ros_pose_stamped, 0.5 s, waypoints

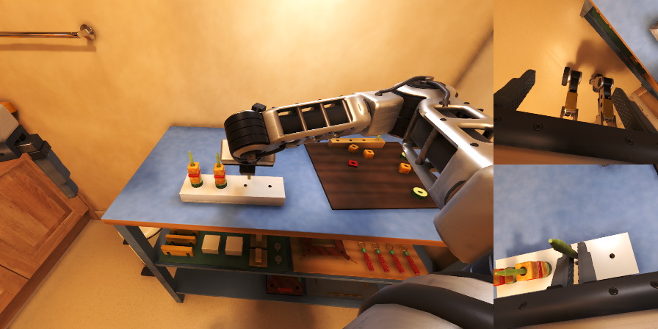R 458 -214 935, 53 -30 -79, -49 -87 0, 8. L 397 169 1054, 0 0 -100, 0 -100 0, 110. Camera 116 -37 1260, 68 -34 -65, -44 -90 0
right_pose: {position: {x: 0.4585, y: -0.2142, z: 0.9345}, orientation: {x: 0.916, y: -0.239, z: 0.312, w: 0.084}}
right_gripper: {position: 0.0077}
left_pose: {position: {x: 0.3974, y: 0.1695, z: 1.0540}, orientation: {x: -1.000, y: 0.000, z: 0.000, w: 0.000}}
left_gripper: {position: 0.1100}

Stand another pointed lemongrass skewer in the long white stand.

right_pose: {position: {x: 0.4586, y: -0.2031, z: 0.9193}, orientation: {x: 0.916, y: -0.238, z: 0.312, w: 0.082}}
right_gripper: {position: 0.0068}
left_pose: {position: {x: 0.3972, y: 0.1693, z: 1.0536}, orientation: {x: -1.000, y: 0.000, z: 0.000, w: 0.000}}
